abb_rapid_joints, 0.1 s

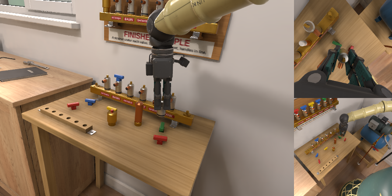R joints 113 31 63 109 98 74 -61, 706 -64 891, 8 -9 -99, -72 -69 1, 26. Torso joints 560. Camera 283 -379 1131, 68 61 -40, 70 -71 9
MoveAbsJ [112.8,31.0,63.2,108.7,98.4,74.2,-61.1], vmax, fine, tool0;
g_MoveTo 26.3;
Set_torso [560.1];

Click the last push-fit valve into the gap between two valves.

MoveAbsJ [111.3,27.9,65.8,103.4,98.3,73.3,-84.9], vmax, fine, tool0;
g_MoveTo 18.6;
